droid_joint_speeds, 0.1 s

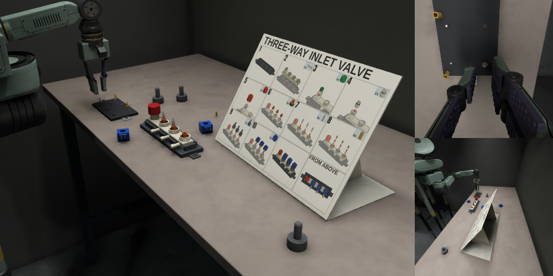R joints -102 100 78 106 77 99 84, 543 349 920, 0 -1 -100, -100 0 0, 20. Torso joints 619. Base. Camera 84 -993 1391, 49 76 -44, 83 -55 -2

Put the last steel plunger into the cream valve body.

[-0.02, -0.06, 0.05, -0.01, 0.07, -0.05, 0.02, 0.84, 0.001, 0.000, 0.000, 0.00]
